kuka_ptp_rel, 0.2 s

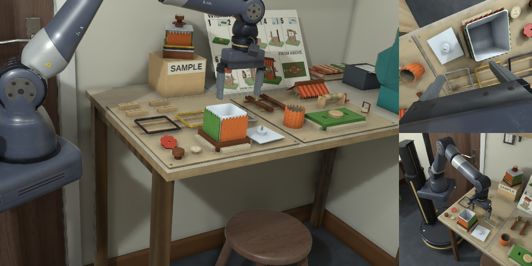R joints 35 44 57 -1 79 -100, 512 -322 114, -1 -1 -100, -91 42 1, 110. Torso joints 444. Base. Camera -542 -953 507, 75 53 -39, 60 -79 7

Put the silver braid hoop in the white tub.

PTP_REL {A1 -3.55, A2 3.95, A3 -3.01, A4 0.30, A5 -0.69, A6 3.95}
